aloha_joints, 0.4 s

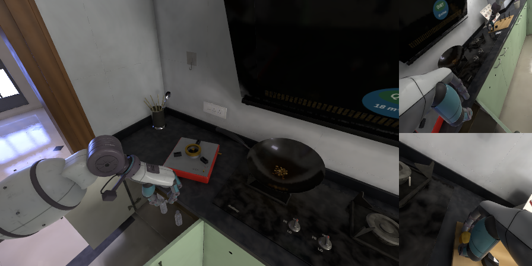R joints 104 113 -132 91 -135 23 -118, 264 -885 829, 0 1 -100, 68 -73 -1, 30, tips 21 30 153, 30 79 155, 6 82 154. L joints 37 56 -33 132 72 -72 -10, 468 150 1023, 0 0 -100, -41 91 0, 24, tips 22 -36 153, 30 -80 155, 6 -81 154. Torso joints 551. Base. Head 4 36. Camera 139 6 1547, 81 6 -59, 7 -100 0
[0.652, 0.971, -0.581, 2.304, 1.253, -1.254, -0.176, 0.20, 0.022, -0.036, 0.153, 0.030, -0.080, 0.155, 0.006, -0.081, 0.154, 1.822, 1.967, -2.307, 1.585, -2.350, 0.395, -2.060, 0.26, 0.021, 0.030, 0.153, 0.030, 0.079, 0.155, 0.006, 0.082, 0.154, 0.551, 0.000, 0.000, 0.000, 0.071, 0.630]

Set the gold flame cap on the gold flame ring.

[0.649, 0.973, -0.580, 2.304, 1.254, -1.252, -0.178, 0.21, 0.022, -0.036, 0.153, 0.030, -0.080, 0.154, 0.006, -0.081, 0.154, 1.726, 2.009, -2.151, 1.661, -2.280, 0.462, -2.143, 0.13, 0.021, 0.037, 0.152, 0.030, 0.074, 0.153, 0.006, 0.078, 0.154, 0.551, 0.000, 0.000, 0.000, 0.072, 0.630]
